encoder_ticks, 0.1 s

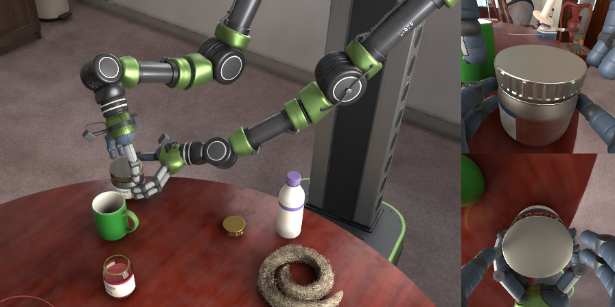R joints 22 24 87 41 -103 108, 598 -356 82, 0 0 -100, -46 -89 0, 96, tips 0 -57 146, 12 55 147, -12 56 147. L joints -49 35 29 125 -27 -34, 592 -353 30, 85 -49 -21, -50 -87 0, 83, tips 0 49 145, 12 -51 147, -12 -51 147. Torso joints 566. Camera 1340 385 950, -66 -40 -63, -51 86 0
2300,2323,3033,2515,882,3272,96,0,-57,146,12,55,147,-12,56,147,1496,2448,2374,3467,1742,1662,83,0,49,145,12,-51,147,-12,-51,147,566

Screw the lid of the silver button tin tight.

2300,2330,3054,2521,858,3286,94,0,-56,146,12,54,147,-12,55,147,1498,2428,2415,3420,1748,1711,102,0,61,145,12,-60,147,-12,-59,147,566
